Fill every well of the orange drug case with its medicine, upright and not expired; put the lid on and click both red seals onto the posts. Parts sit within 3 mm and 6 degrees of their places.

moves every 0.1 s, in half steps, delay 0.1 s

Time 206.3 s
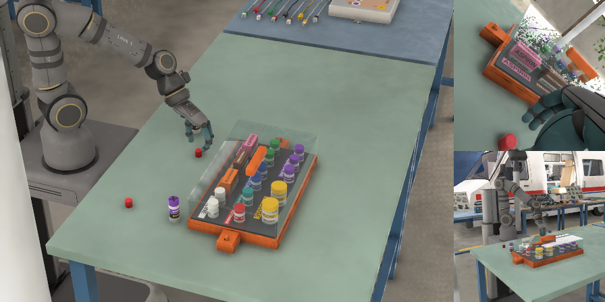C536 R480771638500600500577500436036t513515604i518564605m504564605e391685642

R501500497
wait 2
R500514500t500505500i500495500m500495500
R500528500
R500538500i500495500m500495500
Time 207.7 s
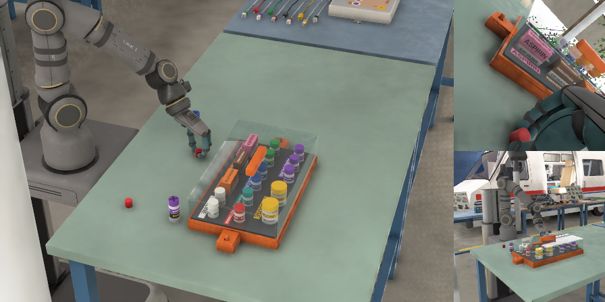C536 R480778638500600500577500436013t513524605i518550606m503548606e396685645

Rt500509497i500496498m500498498
Rt501516495i500495497m500498497
Rt501516495i499493497m500496497
Rt501514496m500495498
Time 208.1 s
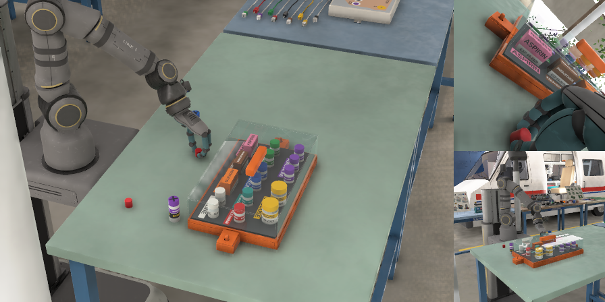C536 R480778638500600500577500436010t513527604i518550605m503549605e396685645

Rt501512496i499492497
R500490500
R500472500t501510497i500493498
R500440500t501508498i500494498m501496498
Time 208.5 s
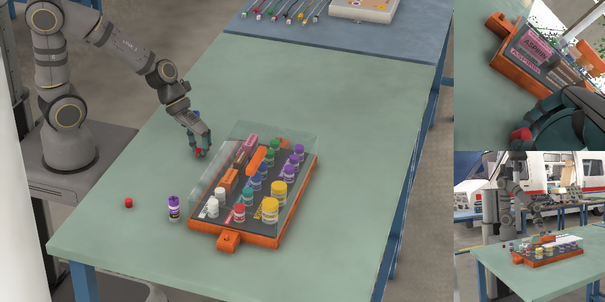C536 R480777638500600500577500436010t513527604i518550605m503548605e395685644

R501408497e449506464
R510384498500498500500e451508461
R524374501500494500500
R554388507500484500500t501510497
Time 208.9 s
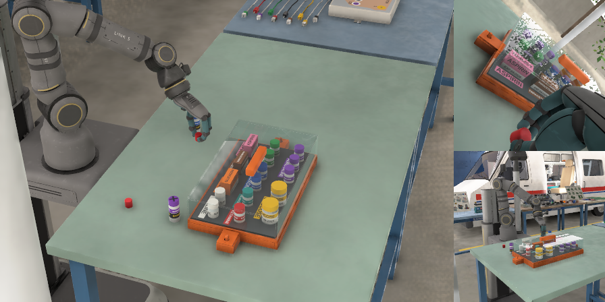C536 R481761638500600500577500436010t513526604i518549605m504548605e388686639

R591420512500474500500t501512497i499493498
R622454517500464500500
R642480518500460500500t501513496m500495498
R648492517500458500500i499492497
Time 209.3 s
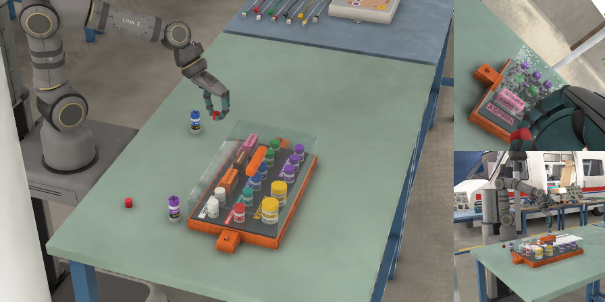C536 R497751641499600500586501450010t513526604i518550605m504549605e398685644

R650498517499458498500
R650506517499458498500
R648520516499458496500
R625548513501464497500
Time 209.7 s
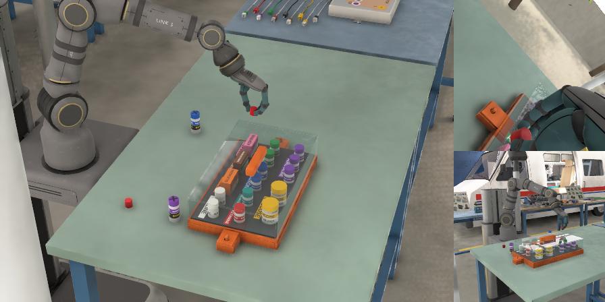C536 R521751644499600499596501471010t513527604i517550605m503548605e418689655

R589580508501474497500
R551592504
R523584499501494497500
R507562497
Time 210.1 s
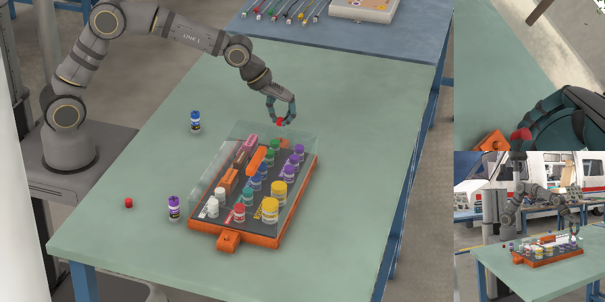C536 R532763646500600499598500482010t513527604i517550605m503548605e431695656

hold
hold
R499504498
hold
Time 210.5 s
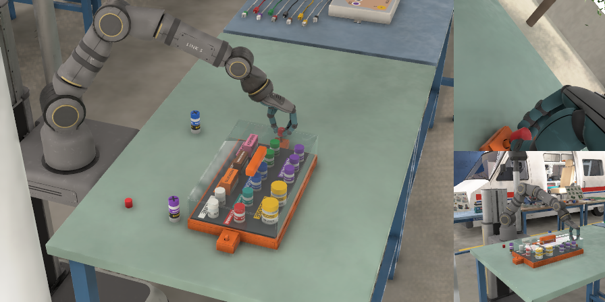C536 R533767645500600500598500482010t513527604i517550605m503548605e432696656

hold
R497502499
R497504499503500497500
R496508500
R497512499
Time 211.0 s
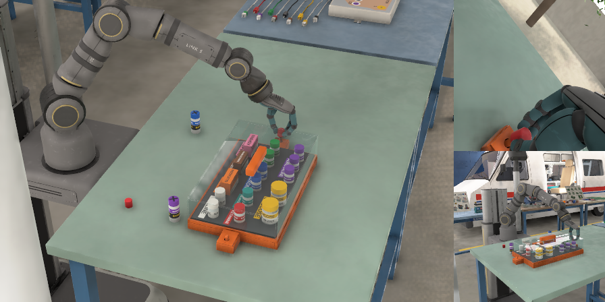C536 R532768646501600500598499482010t513527604i517550605m503548605e432696656

R497514499502500499500
R499516498
R499514498
R499514498
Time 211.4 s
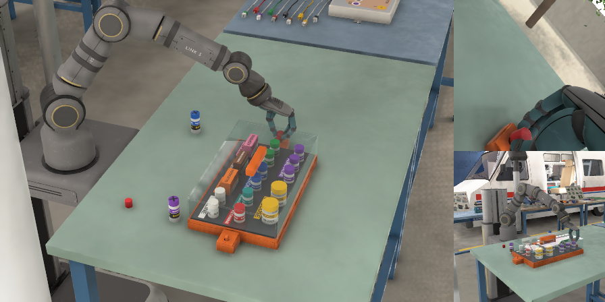C536 R532770646502600501598499482010t513527604i517550605m503548605e432696656

R499512498
R499508498
hold
hold
